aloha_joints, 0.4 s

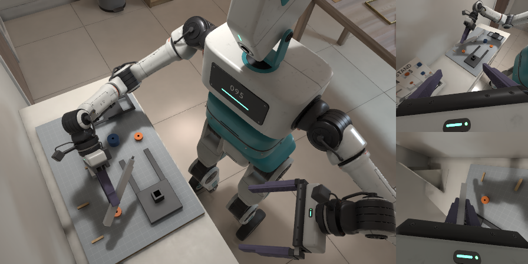R joints 44 30 -31 91 -102 82 42, 542 -87 163, 16 69 -71, -5 -71 -70, 19. L joints 17 73 25 127 -63 87 -10, 362 247 379, 37 -64 -67, -84 -54 5, 128. Torso joints 394. Base. Camera 642 301 1095, -41 -35 -84, -72 70 6
[0.293, 1.273, 0.433, 2.218, -1.097, 1.518, -0.169, 1.00, 0.763, 0.527, -0.533, 1.589, -1.773, 1.434, 0.725, 0.15, 0.394, 0.000, 0.000, 0.000]

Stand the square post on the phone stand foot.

[0.291, 1.270, 0.436, 2.219, -1.100, 1.520, -0.169, 1.00, 0.675, 0.537, -0.463, 1.820, -1.802, 1.498, 1.580, 0.07, 0.394, 0.000, 0.000, 0.000]
